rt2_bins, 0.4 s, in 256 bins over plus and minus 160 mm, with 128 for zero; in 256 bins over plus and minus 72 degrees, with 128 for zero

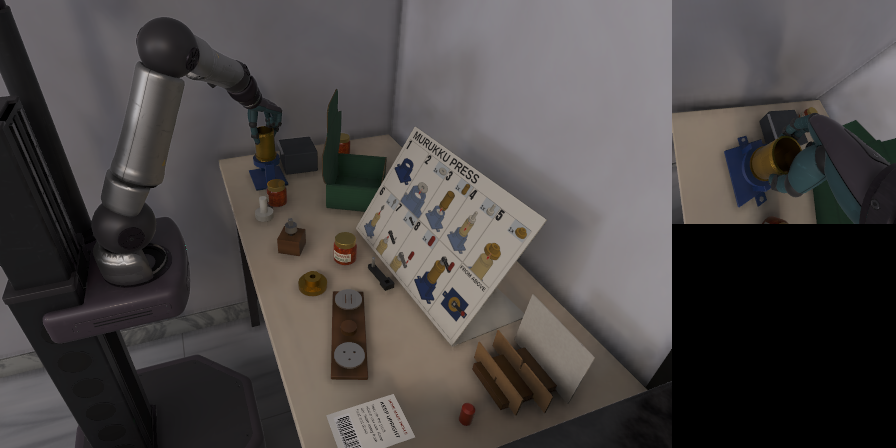R 422 406 146, -1 -1 -100, 76 65 -1, 50, tips 13 14 124, 24 79 125, 6 79 125, -10 40 63, -21 39 57. Base. Camera 213 -826 731, 27 76 -59, 94 -33 1

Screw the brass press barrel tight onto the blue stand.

0 129 127 128 129 128 47 162 129 130 128 128 126 128 128 126 127 128 128 125 128 129 126 128 128 128
